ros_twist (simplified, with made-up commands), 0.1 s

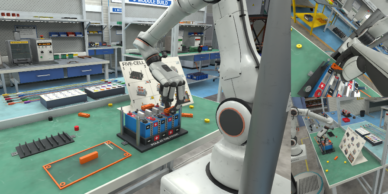R 422 -71 128, -1 -1 -100, -99 -16 1, 14, tips 21 47 176, 33 83 178, 8 81 178, -14 61 79, -31 59 72. Base. Camera -211 521 438, 77 -56 -30, -58 -81 1

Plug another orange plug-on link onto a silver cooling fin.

twist: {linear: {x: 0.004, y: 0.003, z: -0.042}, angular: {x: 0.00, y: 0.00, z: 0.00}}
gripper: {position: 0.000}
thumb: {thumb_x: 0.000, thumb_y: 0.000, thumb_z: 0.000}
index: {index_x: 0.000, index_y: 0.000, index_z: 0.000}
middle: {middle_x: 0.000, middle_y: 0.000, middle_z: 0.000}
ring: {ring_x: 0.000, ring_y: 0.000, ring_z: 0.000}
little: {little_x: 0.000, little_y: 0.000, little_z: 0.000}
cmd_vel: {linear: {x: 0.000, y: 0.000}, angular: {z: 0.00}}
